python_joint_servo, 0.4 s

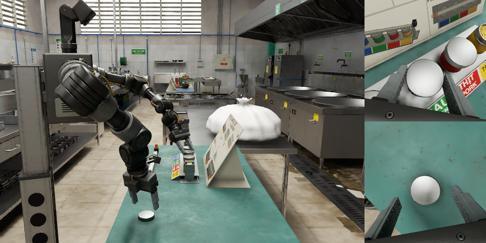R joints 71 92 -116 129 -36 -22 -109, 268 -449 61, 20 17 -97, 65 -76 0, 80. L joints 79 23 -114 84 -19 -3 -97, 609 37 81, 29 -61 -74, -90 -43 0, 57. Torso joints 824. Base. Camera 57 -1423 543, 33 92 -19, 94 -34 0
right.servo_j([1.242, 1.606, -2.030, 2.254, -0.626, -0.379, -1.908])
right.gripper.move(0.080)
left.servo_j([1.378, 0.404, -1.986, 1.474, -0.332, -0.061, -1.698])
left.gripper.move(0.057)
torso.move(0.824)
base.move(0.000, 0.000, 0.000)

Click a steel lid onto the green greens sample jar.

right.servo_j([1.244, 1.599, -2.028, 2.248, -0.632, -0.374, -1.902])
left.servo_j([1.349, 0.387, -1.991, 1.424, -0.314, -0.043, -1.718])
left.gripper.move(0.047)
